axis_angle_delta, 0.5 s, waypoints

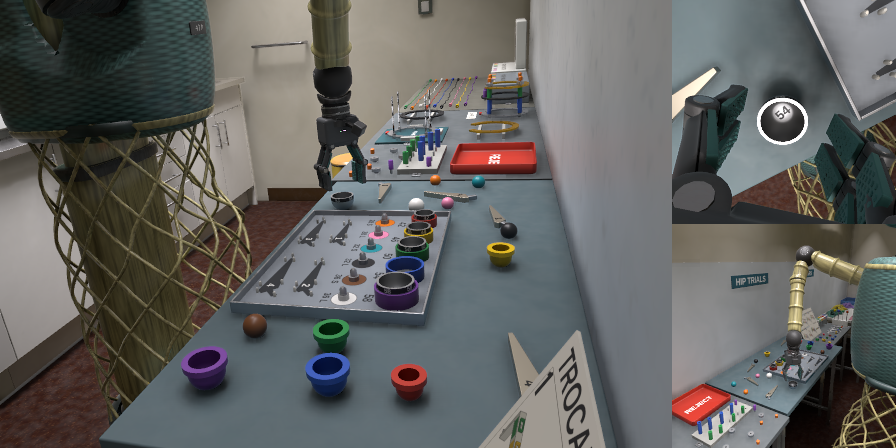R 495 34 72, 1 -1 -100, -71 -70 0, 74. Base. Camera 920 -1125 431, -34 87 -35, 94 33 -9

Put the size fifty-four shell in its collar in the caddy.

position: -0.5 0.6 -0.7; rotation: 0.68 0.56 0.48 0.7
base: 0.0 0.0 0.0
